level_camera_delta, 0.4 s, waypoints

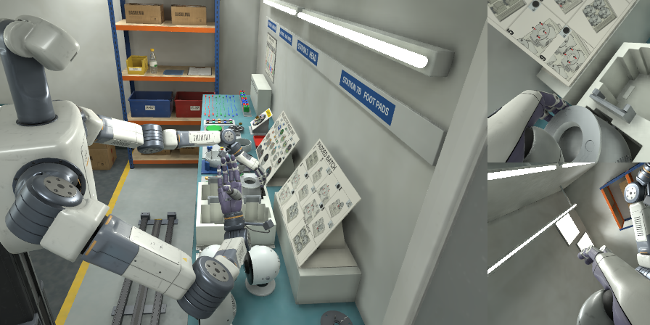R -31 493 891, -30 -95 -7, 5 -8 100, 96, tips 15 -37 106, 21 130 107, 4 130 108, -12 131 104, -30 124 84. L 57 771 1276, 8 100 0, -95 8 29, 96, tips 9 13 122, 22 -104 124, 4 -104 125, -13 -100 121, -28 -113 96. Base. Camera 929, 2 47 88, 100 -4 0

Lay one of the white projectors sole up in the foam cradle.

R499500500500500500500t500500500i500500500m500500500r500500500l500501499 L497493501500500501491t500489503i498512503m501513501r501506501l500499499 B500500500
